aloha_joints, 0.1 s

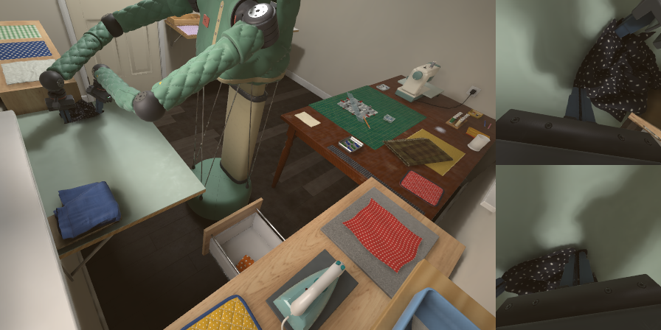R joints 54 44 -75 87 64 -78 -44, 801 -285 813, 0 0 -100, 100 -4 0, 6. L joints 60 0 -96 85 43 -83 118, 650 -292 826, 29 0 -96, 43 -89 13, 2. Torso joints 836. Base. Camera 837 1038 1663, -53 -50 -69, -78 61 16
[1.049, -0.005, -1.669, 1.483, 0.749, -1.445, 2.058, 0.02, 0.944, 0.759, -1.314, 1.521, 1.124, -1.353, -0.776, 0.05, 0.836, 0.000, 0.000, 0.000]

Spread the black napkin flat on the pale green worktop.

[1.049, -0.005, -1.668, 1.483, 0.749, -1.445, 2.058, 0.03, 0.941, 0.757, -1.316, 1.518, 1.123, -1.350, -0.777, 0.06, 0.835, 0.000, 0.000, 0.000]
